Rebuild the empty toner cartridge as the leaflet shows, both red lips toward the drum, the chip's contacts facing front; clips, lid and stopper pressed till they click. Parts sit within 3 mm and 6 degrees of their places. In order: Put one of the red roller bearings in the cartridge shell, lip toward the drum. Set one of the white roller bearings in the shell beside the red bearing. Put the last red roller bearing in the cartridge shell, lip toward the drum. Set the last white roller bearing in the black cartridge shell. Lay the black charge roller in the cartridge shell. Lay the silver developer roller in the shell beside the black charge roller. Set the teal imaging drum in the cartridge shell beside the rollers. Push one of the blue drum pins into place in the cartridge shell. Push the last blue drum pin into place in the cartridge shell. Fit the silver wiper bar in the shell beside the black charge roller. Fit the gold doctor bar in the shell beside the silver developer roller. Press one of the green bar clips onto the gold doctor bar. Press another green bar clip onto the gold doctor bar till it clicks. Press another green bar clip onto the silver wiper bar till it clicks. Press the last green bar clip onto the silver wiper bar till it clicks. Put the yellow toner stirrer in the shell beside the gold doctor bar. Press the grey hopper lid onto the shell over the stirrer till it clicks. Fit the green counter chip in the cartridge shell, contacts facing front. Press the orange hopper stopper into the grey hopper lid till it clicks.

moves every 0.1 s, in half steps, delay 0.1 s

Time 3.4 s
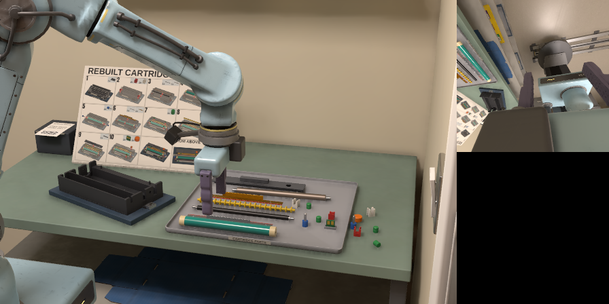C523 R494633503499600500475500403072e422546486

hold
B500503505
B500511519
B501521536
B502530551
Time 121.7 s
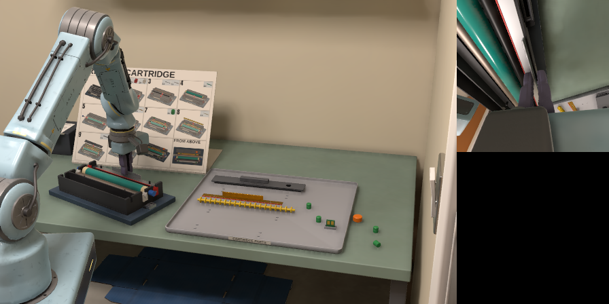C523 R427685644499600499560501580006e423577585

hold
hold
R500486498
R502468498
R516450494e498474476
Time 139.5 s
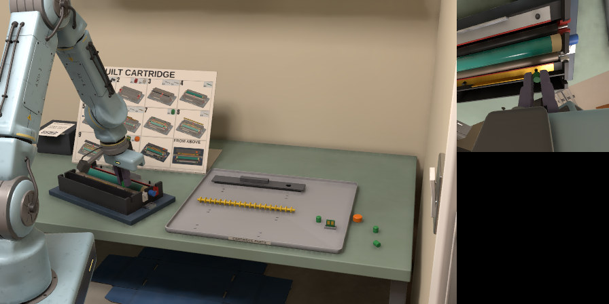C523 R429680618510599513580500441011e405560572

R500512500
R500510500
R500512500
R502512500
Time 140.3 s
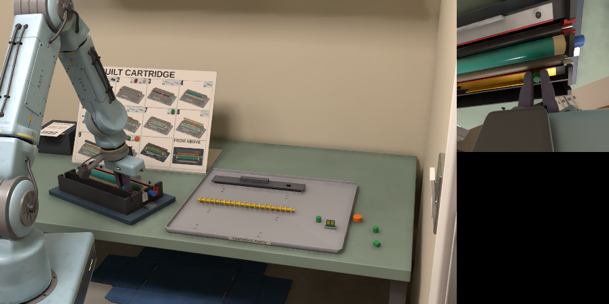C523 R429684618510598514580500441011e406562575

R502530500
R502524498
R502512498
R502500498
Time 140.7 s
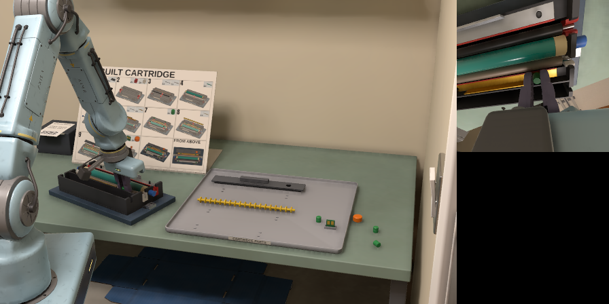C523 R429685618511599513581499441011e406563575

R502498498
hold
hold
R500500500
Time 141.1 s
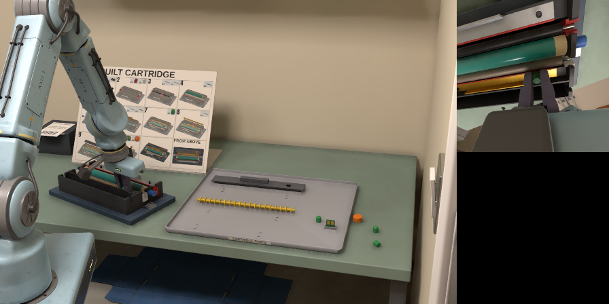C523 R429685618510599513581500441011e406563575

hold
hold
hold
R500500500500500500510
R500500500500500500505
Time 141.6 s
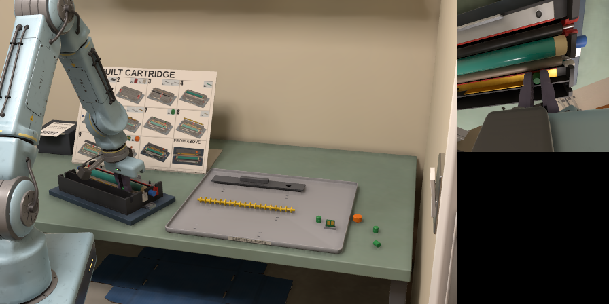C523 R429685618510599513580499441011e406563575

hold
hold
hold
hold
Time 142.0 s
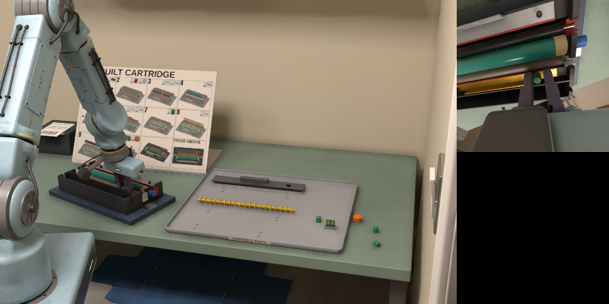C523 R429685618510599513580500441016e406563575

R502484498
R504468498
R514448497
R531440493498500500504
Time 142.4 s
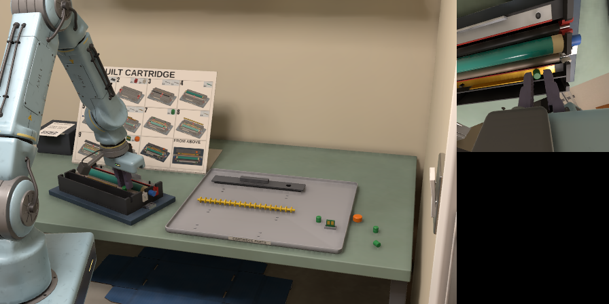C523 R431678618510599513580500441016e405559571

R565456486
R601476482496498502500
R616494479496498504500
R620504478496500502500
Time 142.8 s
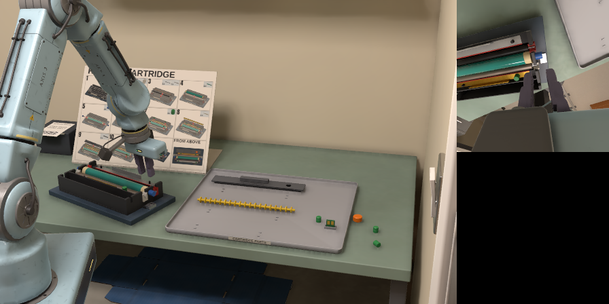C523 R447672615509599511581499441020e412557566

R620508476496500502500
R616508479496498502500
R620508476496498502500
R620510478496500502500
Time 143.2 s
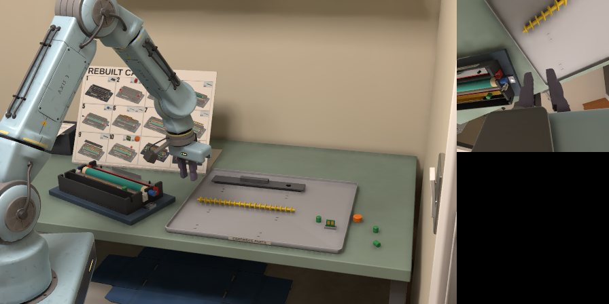C523 R477674609506600508582500442020e434564563

R620510478496500502500
R618510477496500502500
R620510476496500502500e568552497
R618510479496498502500e566558498
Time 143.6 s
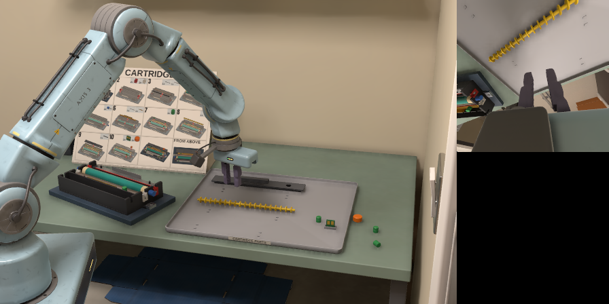C523 R500676605504600505582500442020e446571562

R620510478496498502500e570566495
R620508476496500502500
R609508479496500502500
R603510482496500502500
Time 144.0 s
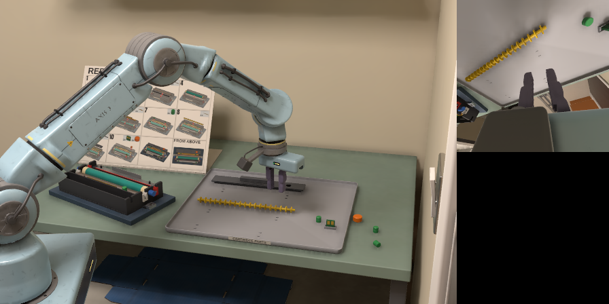C523 R526678600501600502582500443020e462585561

R591514483498500502500
R575518487
R563522490498500500500
R542528494
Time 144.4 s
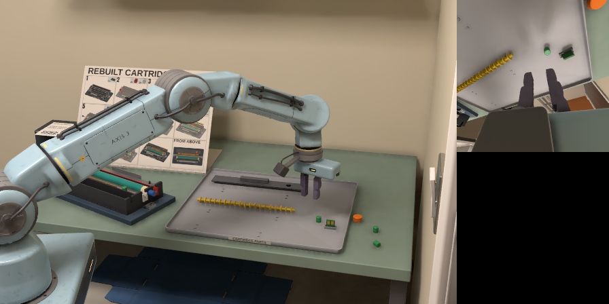C523 R546682596499600500582501443020e476610560

R522528498
R508514499
hold
R500498502
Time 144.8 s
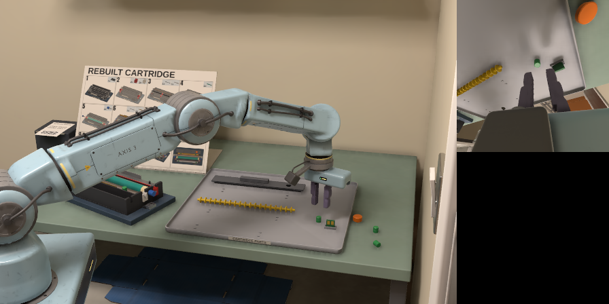C523 R549686596499600500582501443020e479616560

hold
hold
R500518500500498500500
R500534500
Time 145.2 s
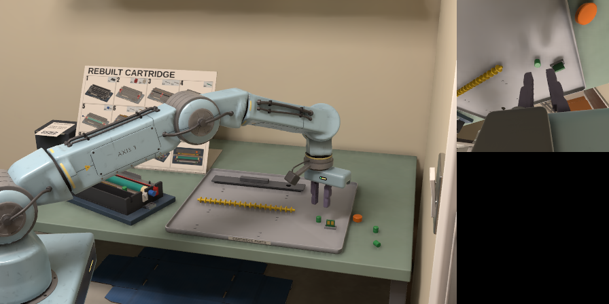C523 R549687596499600500583501444020e479616560

R502538500
R502532500
R504526498
R504520498
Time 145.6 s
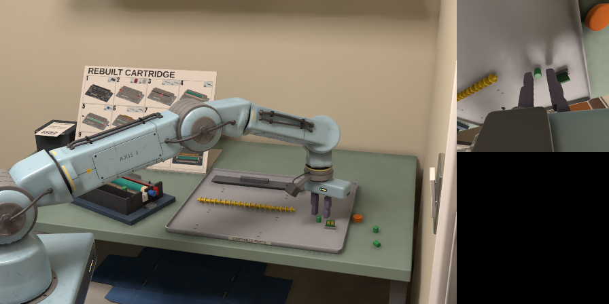C523 R550695596499600500583501444020e480621560

R502510498
hold
R500500500
R500500500500500500480
hold
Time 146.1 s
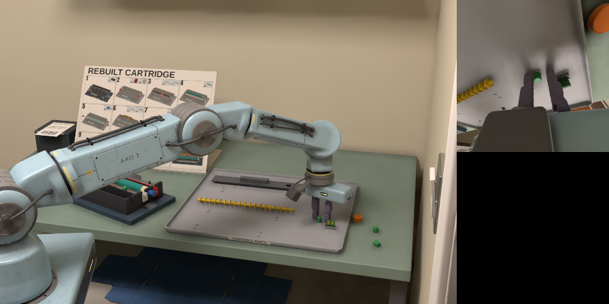C523 R550696596499600500583501444020e480622560

hold
hold
hold
hold
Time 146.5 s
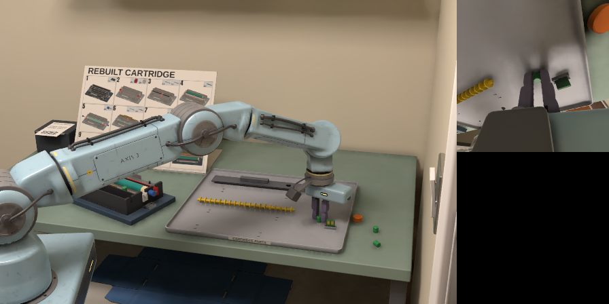C523 R550696596499600500583501444011e480622560

hold
hold
R500478500
R494456503
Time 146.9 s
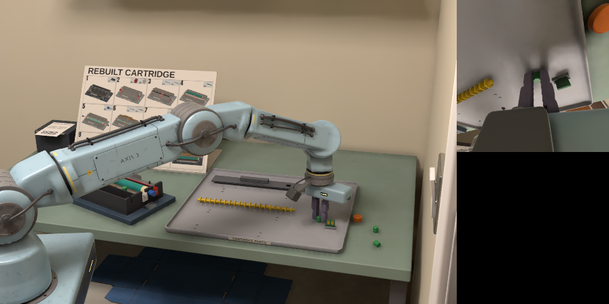C523 R550694596499600500583501444011e480621560

R471442509
R443444518
R420456524
R406476529
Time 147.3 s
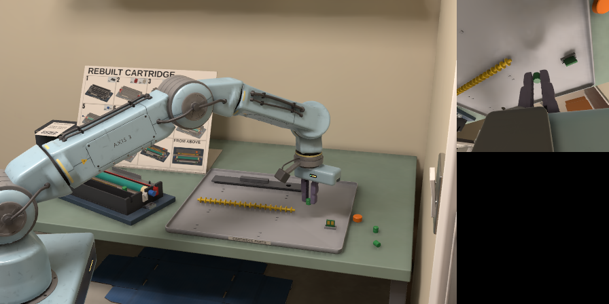C523 R539683599499600500583501444011e472602561

R393486532
R385490533498502500500
R379492536
R381494538
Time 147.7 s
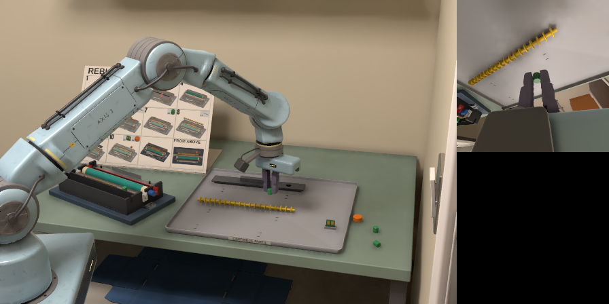C523 R514680607500600499582500443011e458585566

R383496535500500502500e430452525
R381496536
R379494538500502502500
R379492538
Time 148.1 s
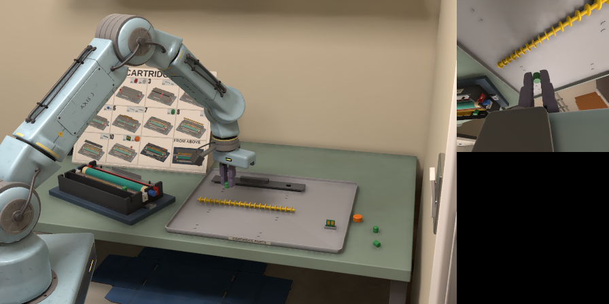C523 R488679614499600500582500442011e443575571

R381494538
R383494535
R383494535
R383494537500502500500
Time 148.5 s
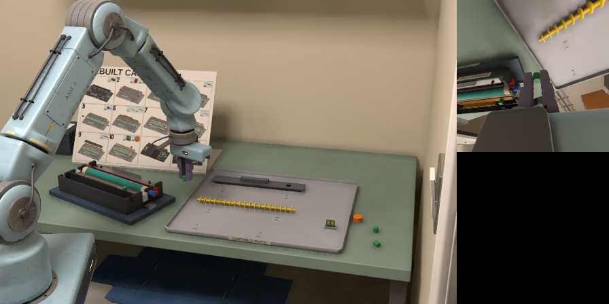C523 R465678621499600499582500442011e431570573

R383496537
R383494537
R383494535
R381494536
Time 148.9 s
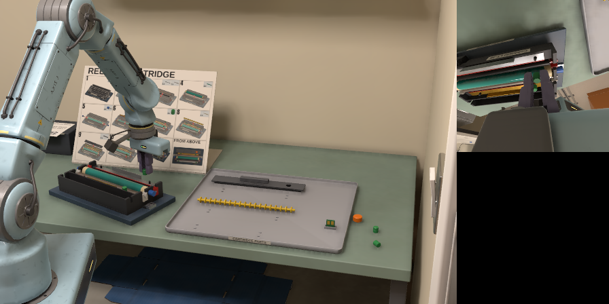C523 R435676631499600499581500441011e412566578

R383494535498502500500
R383496535e427504517
R389504535e433508518
R403510532500500502500e446514519
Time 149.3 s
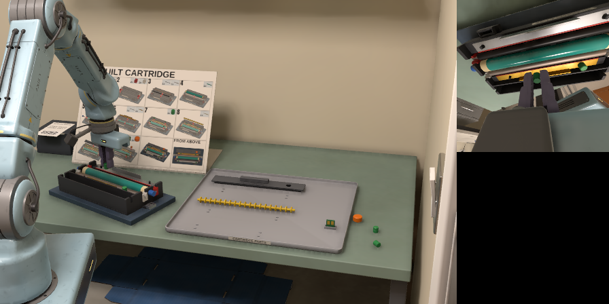C523 R412676637500600498581499441011e401566580

R432518523
R461528512
R484524506
hold
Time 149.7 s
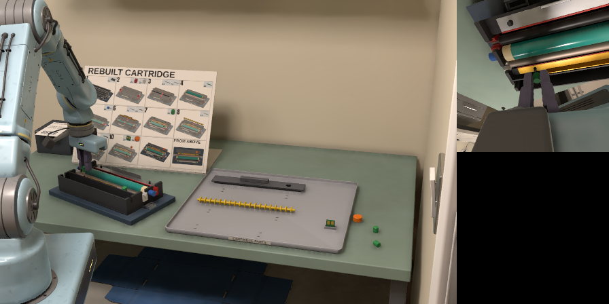C523 R399681641499600498580500441011e392570585

hold
hold
hold
R500502498
R500504498500500498500
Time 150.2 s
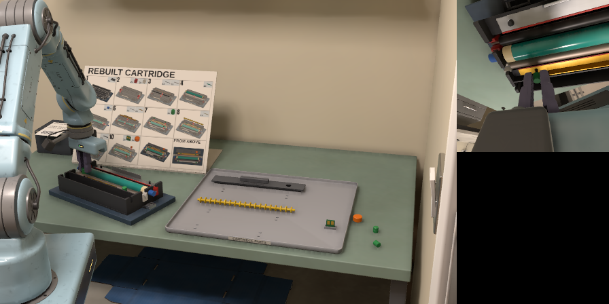C523 R399681641499600498581500441011e392571585

R500508500
R500510500
R500512500
R500512500
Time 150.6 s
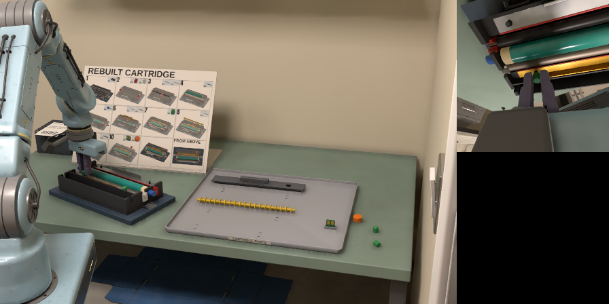C523 R399683641500600498581499441011e391571586

R500516500
R500520500
R500522500
R500530500
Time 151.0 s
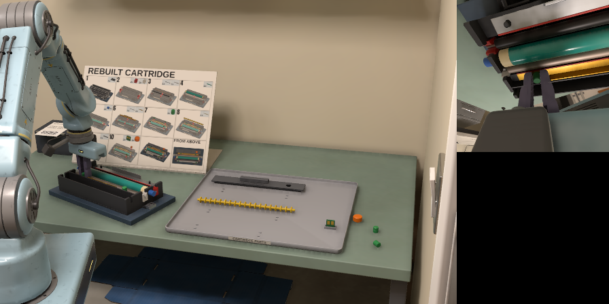C523 R399684641500600498580499441011e391572587

R500532500
R502526500
R502514500
R502502500
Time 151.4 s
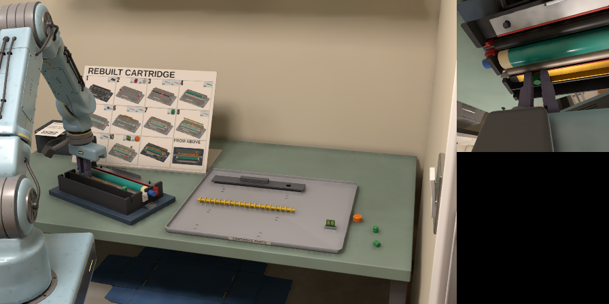C523 R399685641500600498580499441011e391573587

R502500500
hold
hold
R502500500500500500510
R502500500500500500505
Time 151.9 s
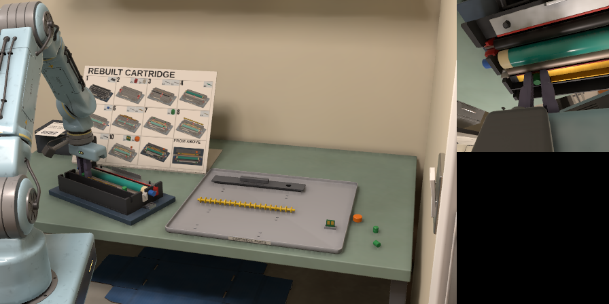C523 R399685641500600498580499441011e391573587

hold
hold
hold
hold
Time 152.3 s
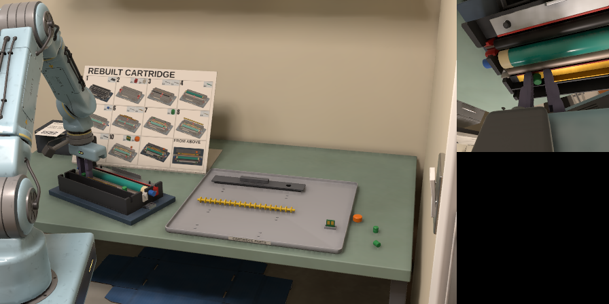C523 R399685641499600498580500441016e391573587

R500484500
R502468500
R514448495500502498500
R533442489502504498504
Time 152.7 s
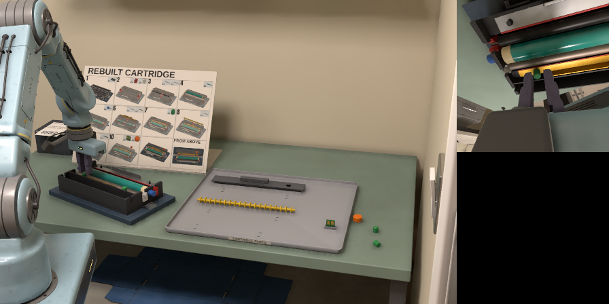C523 R400679641500600498580499440016e392569584

R568454479503504494500
R600476470503506492500
R615492465505508491500
R619500462505510489500
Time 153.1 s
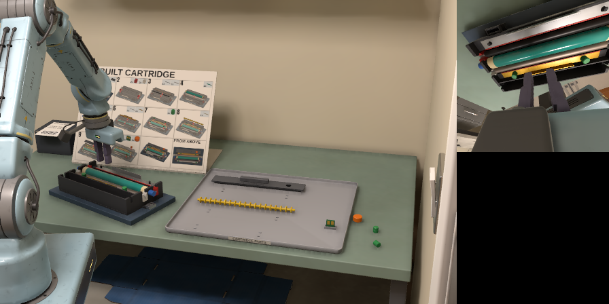C523 R420672635505600502577497436020e399564578

R615504463505510489500
R617506463507508489500
R621506462507508489500
R617506463505510489500
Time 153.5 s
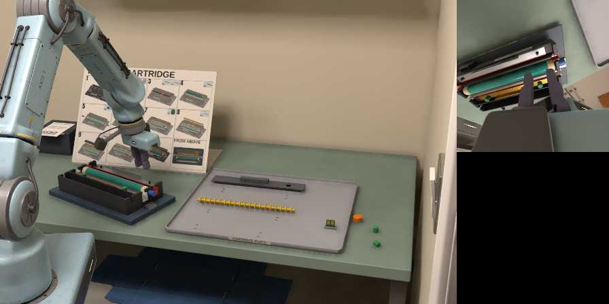C523 R446673627513599506572494431020e410563575

R619508462505510489500
R619508462507510489500
R619506464507508489500
R615504465507508491500
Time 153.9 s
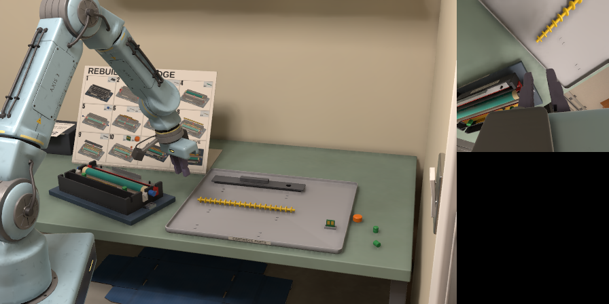C523 R472675619521597509567492426020e423565573

R617506465507508491500
R617506463507508489500
R617504463509510489500
R615504465509510491500
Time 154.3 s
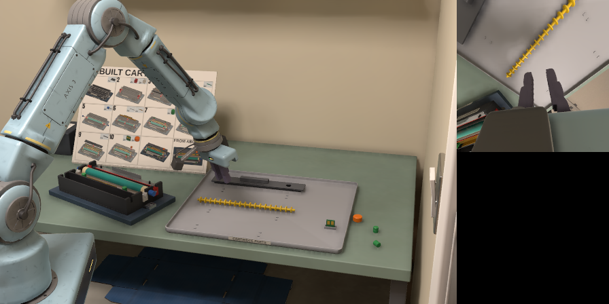C523 R498676611528595513561493421020e437569568

R619506462509508491500
R615506465507508491500
R619504462507508491500
R617506465509508491500
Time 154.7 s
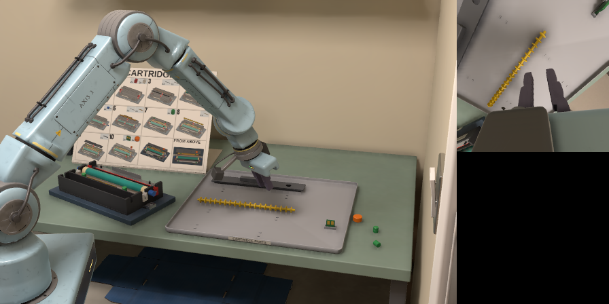C523 R524677603535592517556494417020e453576562

R617506463509508489500
R615504465509508491500
R619504462509508491500
R619506462509508491500
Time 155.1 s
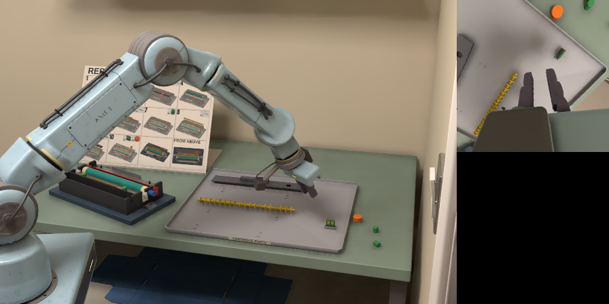C523 R551679594542588520550496413020e468587554

R615506467509508491500
R615510465509508491500
R598516470509506493500
R580522476507506493500
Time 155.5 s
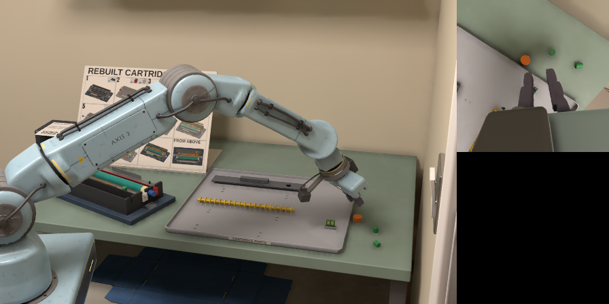C523 R575681587549584524545499411020e481604546

R553528485506504495500
R526528496
R508516501
R502506502500500498500
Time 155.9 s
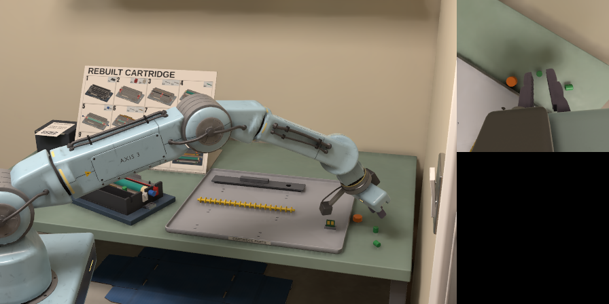C523 R583686584551583525543501410020e485614545

hold
hold
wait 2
R498518502
R498534500
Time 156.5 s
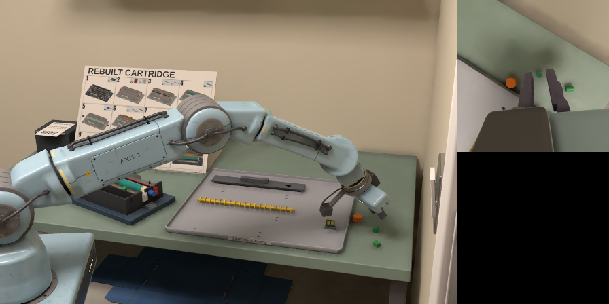C523 R583687584551582525543500410020e485615545

R500540500
R502532498
R502526496
R504518496
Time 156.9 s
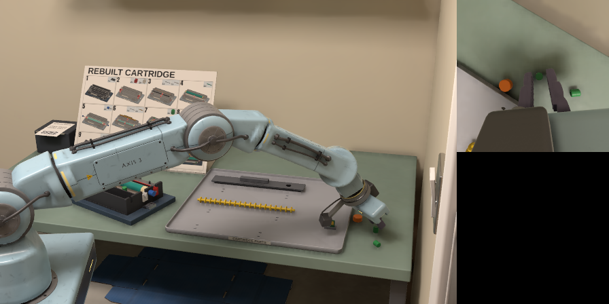C523 R582695584551582525543500410020e486620545

R502508498
hold
hold
R500500498500500500480
